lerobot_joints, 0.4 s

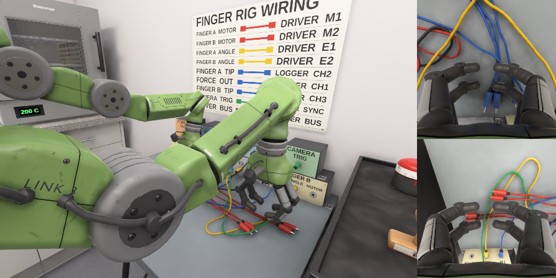R joints 7 -15 59 67 123 145 26, 478 -242 59, 0 0 -100, 1 100 0, 21, tips 19 -18 131, 18 18 131, -18 18 131, -18 -18 131. L joints -8 36 21 32 135 128 47, 579 125 4, -24 2 -97, 9 100 0, 20, tips 19 18 131, 18 -18 130, -18 -18 131, -18 18 130. Torso joints 726. Base. Camera 86 -402 370, 73 61 -32, 65 -76 1
{"right_j1.pos": 6.6, "right_j2.pos": -14.7, "right_j3.pos": 58.8, "right_j4.pos": 67.4, "right_j5.pos": 122.5, "right_j6.pos": 144.9, "right_j7.pos": 26.2, "right_grip.pos": 16, "right_thumb_x.pos": 18.7, "right_thumb_y.pos": -18.5, "right_thumb_z.pos": 130.8, "right_index_x.pos": 18.4, "right_index_y.pos": 18.2, "right_index_z.pos": 130.8, "right_middle_x.pos": -18.4, "right_middle_y.pos": 18.2, "right_middle_z.pos": 130.7, "right_ring_x.pos": -18.4, "right_ring_y.pos": -18.3, "right_ring_z.pos": 130.6, "left_j1.pos": -7.9, "left_j2.pos": 35.7, "left_j3.pos": 21.2, "left_j4.pos": 31.5, "left_j5.pos": 134.8, "left_j6.pos": 128.2, "left_j7.pos": 46.7, "left_grip.pos": 16, "left_thumb_x.pos": 18.7, "left_thumb_y.pos": 17.9, "left_thumb_z.pos": 130.6, "left_index_x.pos": 18.4, "left_index_y.pos": -18.4, "left_index_z.pos": 130.5, "left_middle_x.pos": -18.4, "left_middle_y.pos": -18.4, "left_middle_z.pos": 130.6, "left_ring_x.pos": -18.4, "left_ring_y.pos": 17.5, "left_ring_z.pos": 129.7, "t1.pos": 725.7, "forward.pos": 0.0, "left.pos": 0.0, "turn_left.pos": 0.0}

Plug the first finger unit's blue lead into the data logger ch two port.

{"right_j1.pos": 6.6, "right_j2.pos": -14.7, "right_j3.pos": 58.8, "right_j4.pos": 67.3, "right_j5.pos": 122.5, "right_j6.pos": 144.9, "right_j7.pos": 26.2, "right_grip.pos": 16, "right_thumb_x.pos": 18.7, "right_thumb_y.pos": -18.7, "right_thumb_z.pos": 131.0, "right_index_x.pos": 18.4, "right_index_y.pos": 18.7, "right_index_z.pos": 130.8, "right_middle_x.pos": -18.4, "right_middle_y.pos": 18.0, "right_middle_z.pos": 130.6, "right_ring_x.pos": -18.4, "right_ring_y.pos": -18.3, "right_ring_z.pos": 130.8, "left_j1.pos": -10.0, "left_j2.pos": 39.3, "left_j3.pos": 16.8, "left_j4.pos": 31.2, "left_j5.pos": 137.8, "left_j6.pos": 126.5, "left_j7.pos": 54.6, "left_grip.pos": 16, "left_thumb_x.pos": 17.9, "left_thumb_y.pos": 18.7, "left_thumb_z.pos": 130.9, "left_index_x.pos": 18.4, "left_index_y.pos": -19.1, "left_index_z.pos": 130.7, "left_middle_x.pos": -18.4, "left_middle_y.pos": -19.0, "left_middle_z.pos": 130.7, "left_ring_x.pos": -18.4, "left_ring_y.pos": 18.5, "left_ring_z.pos": 131.6, "t1.pos": 725.5, "forward.pos": 0.1, "left.pos": 0.0, "turn_left.pos": 0.0}
